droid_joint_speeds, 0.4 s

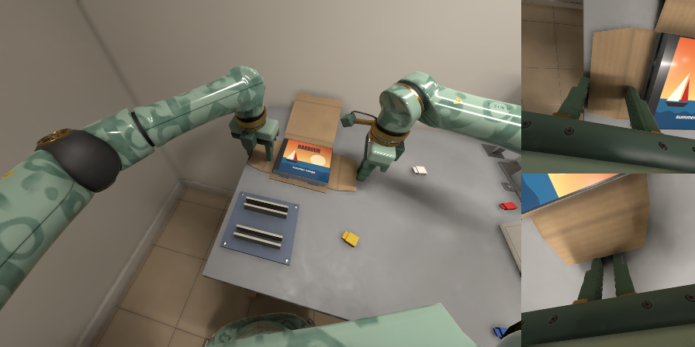R joints 85 66 -79 114 -131 109 -47, 455 -322 13, -6 1 -100, 86 -51 -6, 16. L joints 90 1 -80 69 105 -102 -114, 563 -65 16, 6 -15 -99, -53 -84 9, 51. Torso joints 223. Base. Head -9 53. Camera 191 -12 427, 59 -9 -80, -15 -99 0

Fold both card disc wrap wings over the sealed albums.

[0.04, -0.08, -0.01, -0.27, 0.23, 0.14, -0.28, 0.86, -0.23, 0.42, 0.07, 0.82, -0.85, 0.59, 0.19, 0.56, 0.001, 0.000, 0.000, 0.000, 0.00, 0.00]
